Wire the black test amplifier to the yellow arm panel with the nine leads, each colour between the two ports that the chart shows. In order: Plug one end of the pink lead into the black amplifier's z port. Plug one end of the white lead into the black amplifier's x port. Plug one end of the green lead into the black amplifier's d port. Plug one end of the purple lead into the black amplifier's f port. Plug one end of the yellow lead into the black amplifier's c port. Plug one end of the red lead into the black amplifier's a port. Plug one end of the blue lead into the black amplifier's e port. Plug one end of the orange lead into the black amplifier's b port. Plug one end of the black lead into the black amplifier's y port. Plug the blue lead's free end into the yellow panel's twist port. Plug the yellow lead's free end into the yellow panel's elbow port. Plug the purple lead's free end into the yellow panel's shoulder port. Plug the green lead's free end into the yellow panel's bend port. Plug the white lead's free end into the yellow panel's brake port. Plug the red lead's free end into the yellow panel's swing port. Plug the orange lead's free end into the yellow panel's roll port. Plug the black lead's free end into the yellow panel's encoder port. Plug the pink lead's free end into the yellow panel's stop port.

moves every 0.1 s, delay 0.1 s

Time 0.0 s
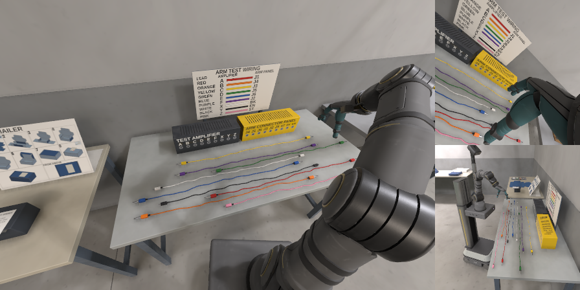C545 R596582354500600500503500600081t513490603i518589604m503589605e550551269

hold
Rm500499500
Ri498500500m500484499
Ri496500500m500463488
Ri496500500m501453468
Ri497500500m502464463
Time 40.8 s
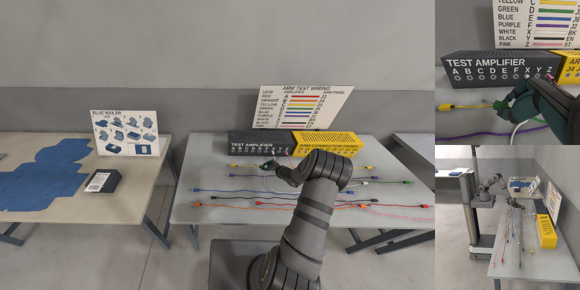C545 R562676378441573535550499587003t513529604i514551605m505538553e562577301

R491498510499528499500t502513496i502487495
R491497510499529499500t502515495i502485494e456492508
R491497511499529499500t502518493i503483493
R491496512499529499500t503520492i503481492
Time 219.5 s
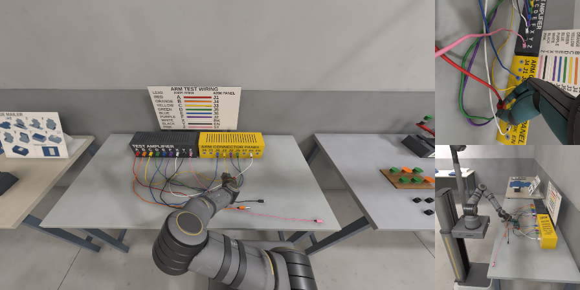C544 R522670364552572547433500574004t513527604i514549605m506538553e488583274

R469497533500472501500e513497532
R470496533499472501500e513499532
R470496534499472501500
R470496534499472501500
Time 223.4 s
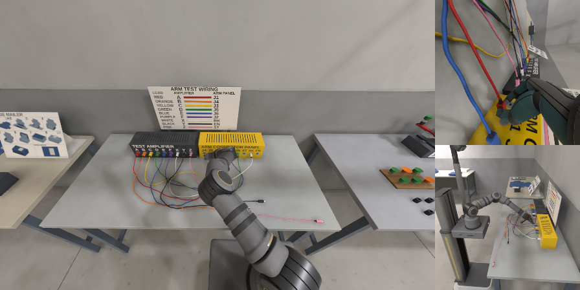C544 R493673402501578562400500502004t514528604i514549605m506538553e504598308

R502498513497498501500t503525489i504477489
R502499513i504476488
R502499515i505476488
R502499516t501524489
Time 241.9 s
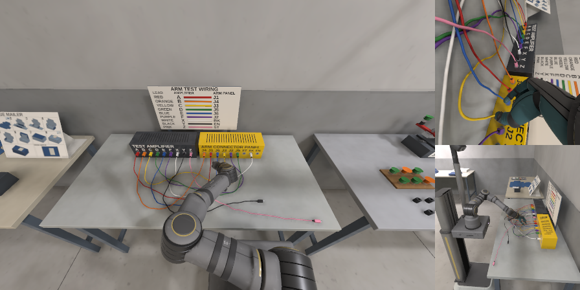C544 R513667376540575553421500561013t513521604i513557605m505536561e483599274

R543504463501528498500m500500501
R543505463501528498500
R543506464501528498500
R543507463501528498500
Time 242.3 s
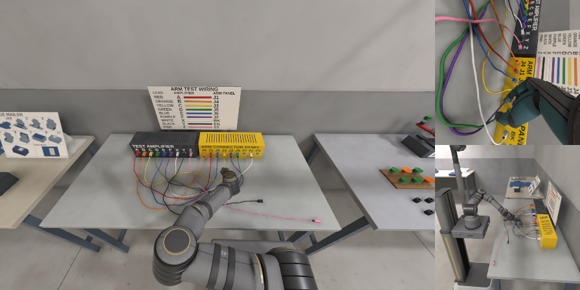C544 R526668365554574540441500580013t513521604i513557605m505536562e481598266

R543508464501528498500
R543509464501528498500t500499500
R543510464500528498500t499500500
R543511464500527498500
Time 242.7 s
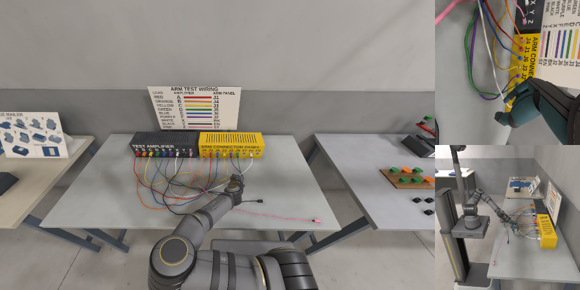C544 R539671354564573524466499594013t513521604i513557605m505536562e481597262

R542512465500526498500
R539512468500525498500
R533510473500521498500
R526508479500517498500
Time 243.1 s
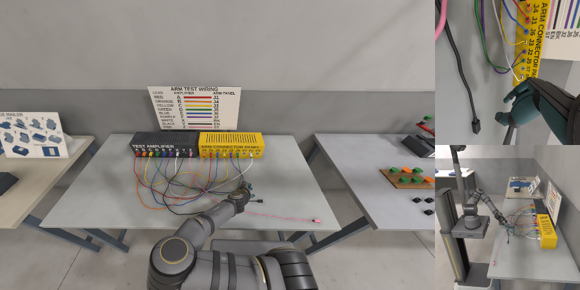C544 R551674343570571507491500600013t512521604i513557605m505536562e481597263

R517505487
hold
hold
hold
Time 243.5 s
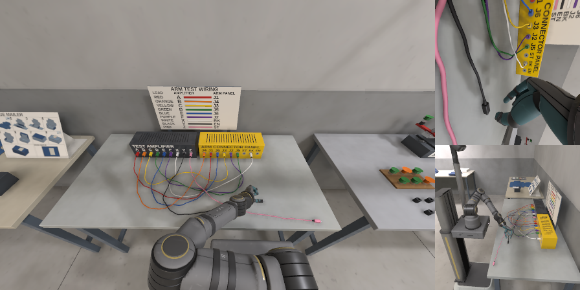C544 R555675340571570501499499600013t512521604i513557605m505536562e481597264

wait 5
R501501501
hold
hold
hold
hold
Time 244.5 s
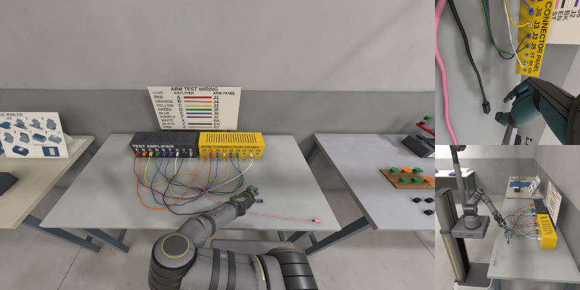C544 R555676340571570500500500600013t512521604i513557605m505536562e481598264

R503510500
R506519499499499501500
R509526499
R509526499
R507519499
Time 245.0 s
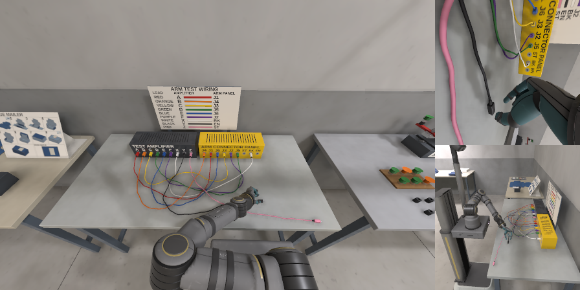C544 R556679340571571501499500600013t512521604i513557605m505536562e480602265

hold
R503505500
hold
hold
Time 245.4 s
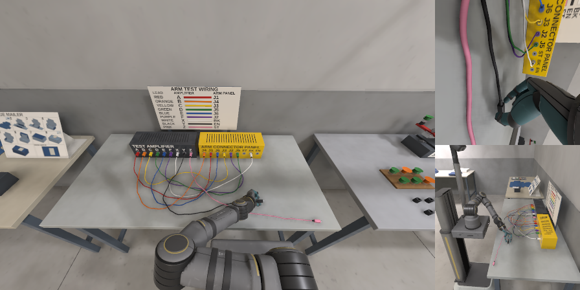C544 R557684339571571501499500600013t512521604i513557605m505536562e480607266

Rt500502500i500497500
Rt500504500i500495500
Ri500495500
Rt500503501i500495500
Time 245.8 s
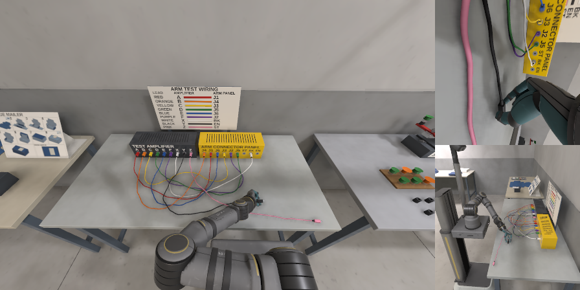C544 R558684339571571501499500600008t513524604i513553605m505536562e480607266

Rt500503500i500494500
Rt500504500i501494500
Rt500505500i501494500
Rt500501500i500497499
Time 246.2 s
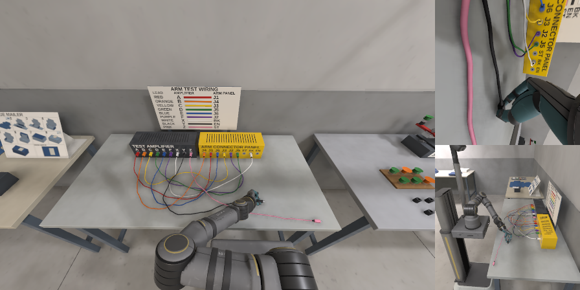C544 R558684339571571501499500600003t513527605i513549606m505536562e480607266

Rt501505498i501494497m500500499
Rt501509497i502490496m500500497
Rt501511496i502490496
Rm500500497
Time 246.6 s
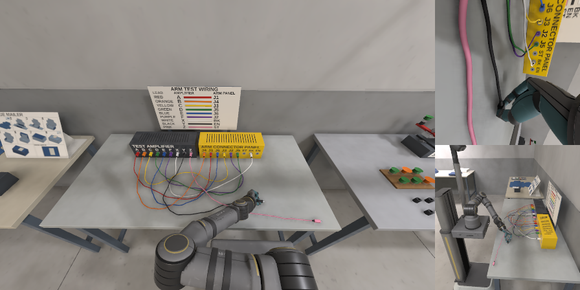C544 R558684339571571501499500600002t513527604i514547605m506536560e480607266

Rt501510497m500500497
hold
Rm500500497
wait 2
R501489506m500500498
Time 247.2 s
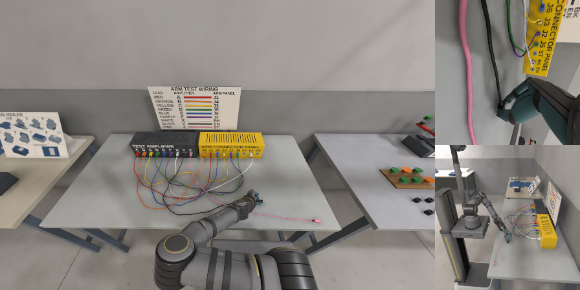C544 R558684339571571501499500600002t513527604i514547605m506537556e480607266

R502478513500498500500
R504466523500494500500
R506461531500489500500m500501498e505481515
R507467534500483500500e504495517
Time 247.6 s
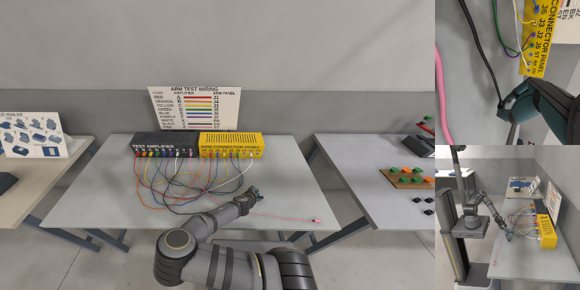C544 R558677344570571504494501600002t513527604i514547605m506537554e481601270

R508477533500478500500e503515518
R508487532500475501500
R507493531500473501500
R507495530500472501500
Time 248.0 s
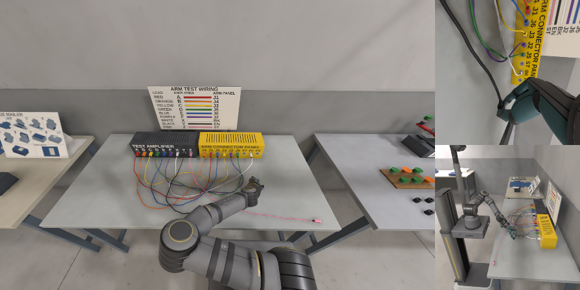C544 R560671353568571517475501597003t513527604i514547605m506538553e482603274

R507497530500472500500
R508497530501472500500e515532537
R508497530501472500500e520530540
R508497530500472501500e525526543
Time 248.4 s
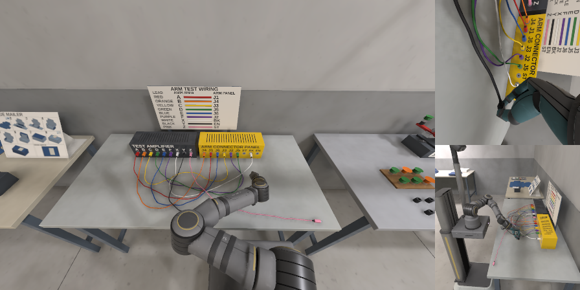C544 R561670364559571537446501584003t513527604i514547605m506538553e486614286

R508496530500472501500e529522544
R508497530500472501500
R508497530500472501500t502510497i501491497
R509497530500472501500
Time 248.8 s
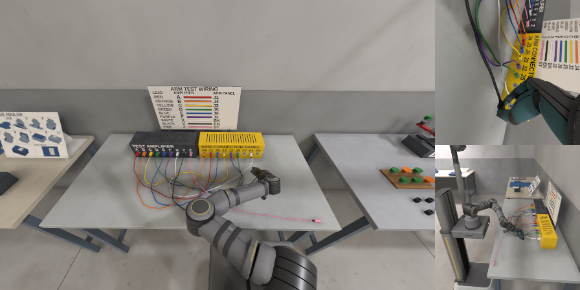C544 R563669372548572551427501568003t513527604i514547605m506538553e492619295

R509497530500472501500
R509496531500472500500
R509496531500472500500e545508533
R508496531499472500500e548504531
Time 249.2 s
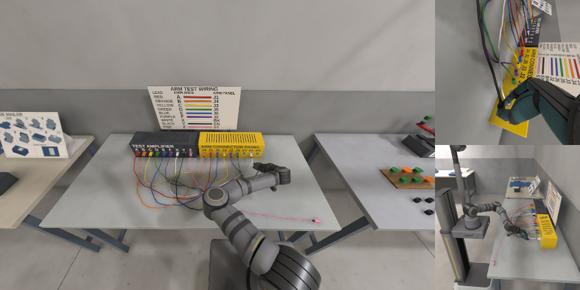C544 R564668383529572563409501542003t513528604i513547605m506538553e506623310

R508497531499472500500e551497530
R508498531500473501500e552493527
R509500531500474501500
R507507529500479500500
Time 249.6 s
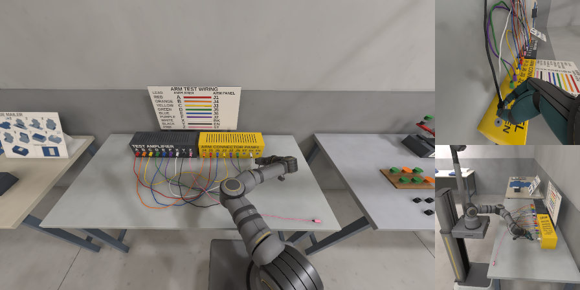C544 R566668393510573568401500515003t513528604i513548605m506538553e522622318

R506515527500485500500
R503517525
R502514522
R501508516
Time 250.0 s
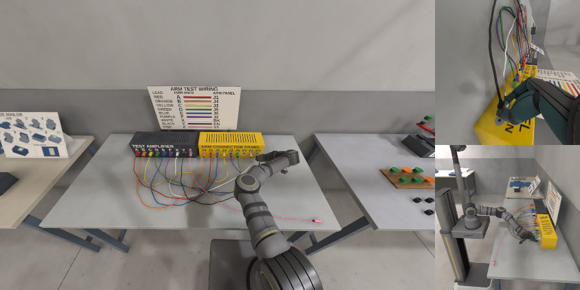C544 R567672400502573568400501502003t513528604i513548605m506538553e531623321

R500504509
hold
hold
hold
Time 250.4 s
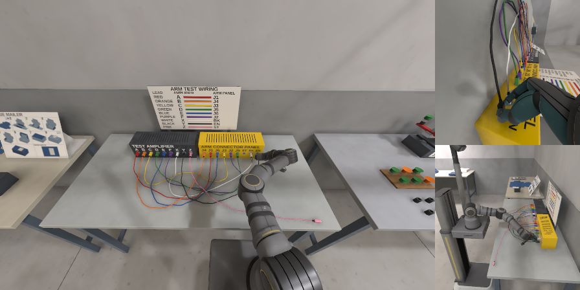C544 R567673403501573569400500502003t513528604i513548605m506538553e535623322

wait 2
R501499501499498500500
R501499501498496500500
R501499503497495500500
R500500503496495500500
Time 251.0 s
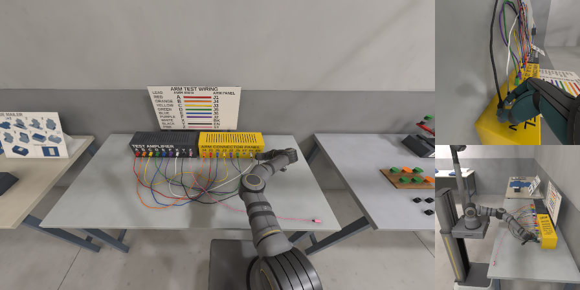C544 R567673403500574568400501499003t513528604i513548605m506538553e537623322

R500500505497496500500
R500500506
R500499506
hold
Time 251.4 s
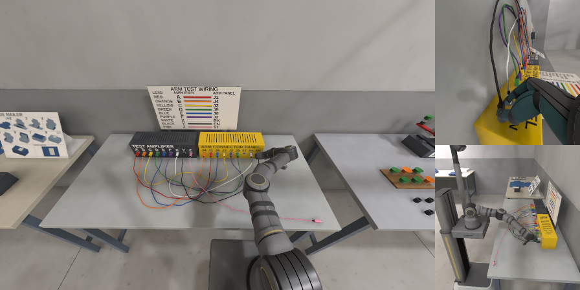C544 R567673405497576566400500495002t514528604i513548605m506538553e540623322

hold
hold
R501500501
hold
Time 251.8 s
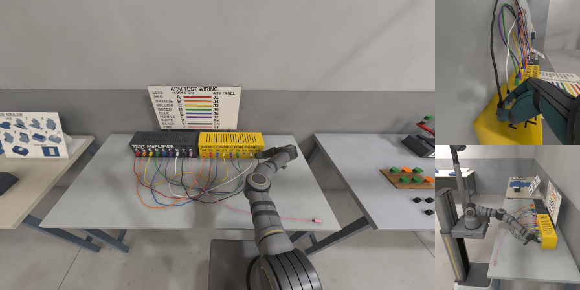C544 R567673405497576566400500495002t514528604i513548605m506538553e541623323

Rt499512496i502487495
R501500501500498500500t500520492i504480490m500500501
R502500502499496500500t501525489i505475487
R502500502499495500500
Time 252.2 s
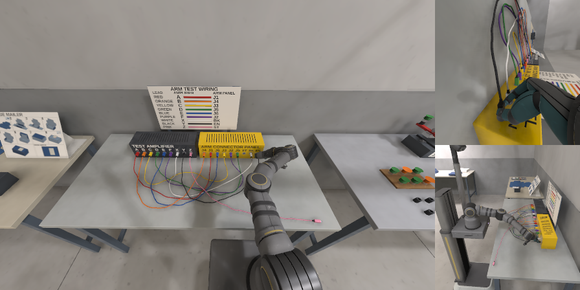C544 R567673405496576565400500494001t514528604i514547605m506538553e542623323

R502500503499495500500
R502500504500496500500m500500499
R501500505500496500500
R502500506
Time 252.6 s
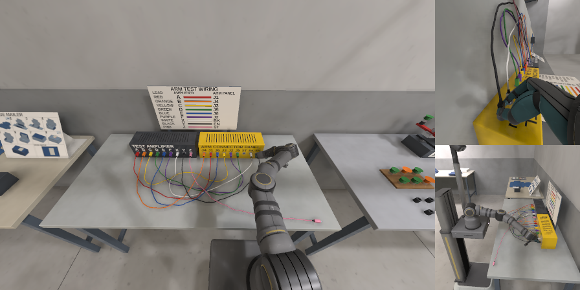C544 R567673406493576564401500489001t514529604i514547605m506538553e546623323

R501500506500497500500
R501500507
R501501509
R501501510
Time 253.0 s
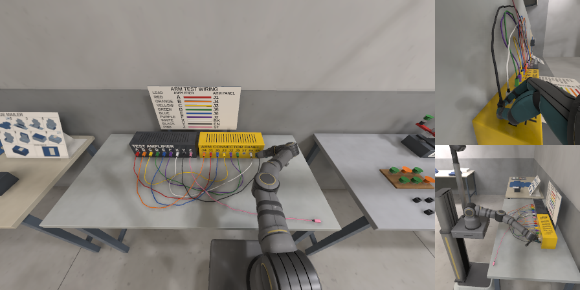C544 R567673407492576564401500487001t515529604i514547605m506538553e549622323

R501501511
hold
hold
R501501506501500500500t498522490i505474486
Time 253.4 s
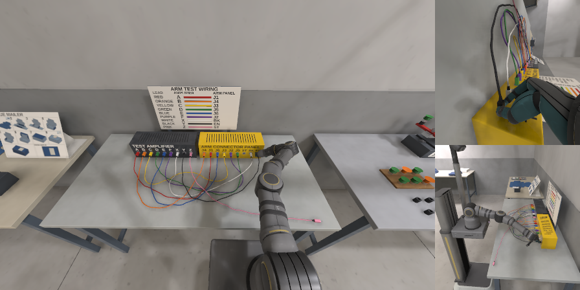C544 R567673408491577564401500486000t517530603i514548606m506538553e551622323

R501501506
Rt496521491i505473486
hold
hold
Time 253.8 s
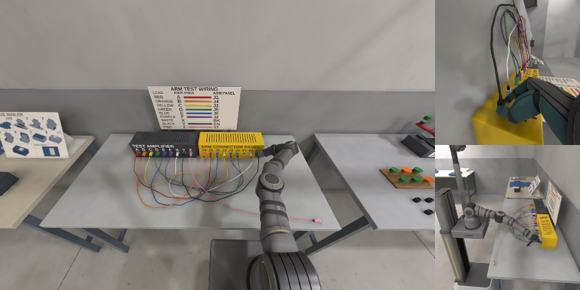C544 R567673409491576564401500486000t517531603i514548606m506538553e552622323

R500501504500501500500t497516494i504479490
R500501502500502500500t498506498i501492497
R500500500500503500500t500499500i500501500
R500497496501504500500t500499500i500501500
R499489489t500498500i500501500
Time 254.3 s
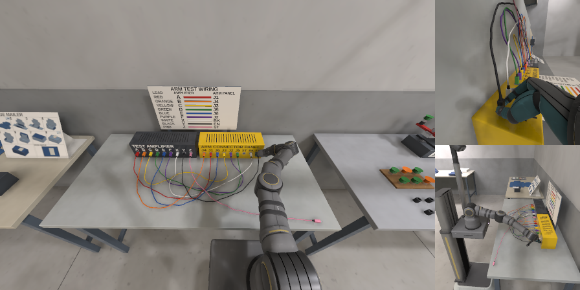C544 R567673408493576564401500488003t517529603i513551606m506538553e550622323

R499480481t500498500i500501500
R499472471t499494500i500506499m500500501e465494501
R499469465t498492500i500508499m500500502
R500472465t497494501i500506500m500499506
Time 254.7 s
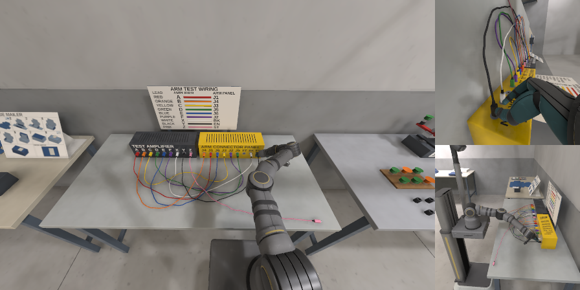C544 R567668403494576565400500490008t517525604i513554605m506538553e542621323

R500477470t497497501m500500505
R500486480m500500505
Rt498500500m500500505
Rt499500500
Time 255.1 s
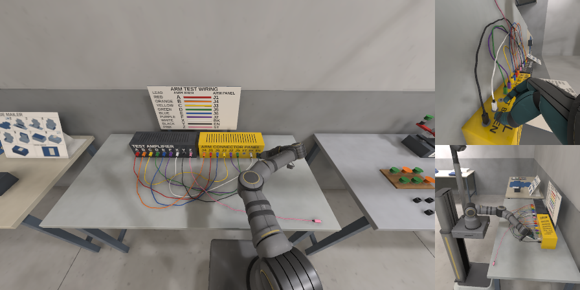C544 R567661394494576565400501490015t514521604i513558606m506537560e533619322

hold
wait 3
B500501500
B501510500
B502525500
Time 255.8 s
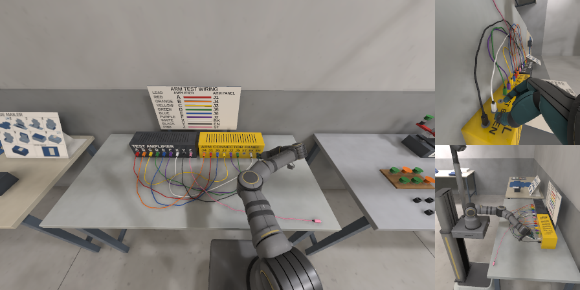C544 R567661394494576565401500490015t513521604i513558606m506537562e532619322

B503539500
B504544500
B503538500
B502523500
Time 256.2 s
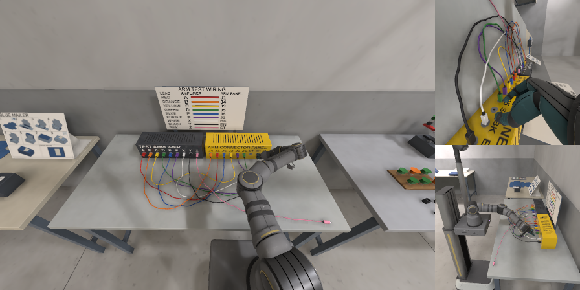C544 R558665395494576565400501490015t513521604i513558606m506537562e522624324

hold
hold
hold
hold
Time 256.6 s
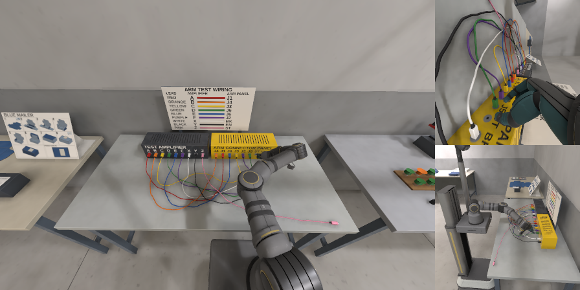C545 R565664393494576565400500490015t513521604i513558606m506537562e530622322

hold
hold
R506500494500504500500e496495500
R511501486500508500500e491493499
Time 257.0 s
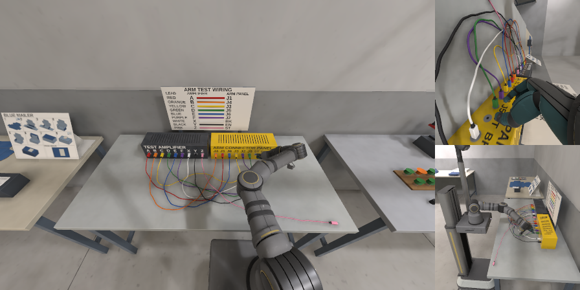C545 R564664394494576565400500490015t513521604i513558606m506537562e530622322

R519502476501515500500e483493497
R525504468501520500500e481496496
R530505462501524500500
R532505459501525500500
